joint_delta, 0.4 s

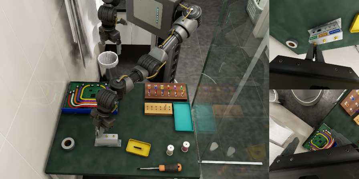R joints 142 -8 -129 101 -34 43 -158, 456 12 236, 0 0 -100, 0 100 0, 110. L joints 69 0 1 36 12 -82 -10, 821 279 94, 39 1 -92, -4 100 -1, 8. Torso joints 655. Camera 1111 763 1077, -47 -42 -77, -66 75 0

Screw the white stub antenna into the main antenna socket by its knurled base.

L541481418410616530643492
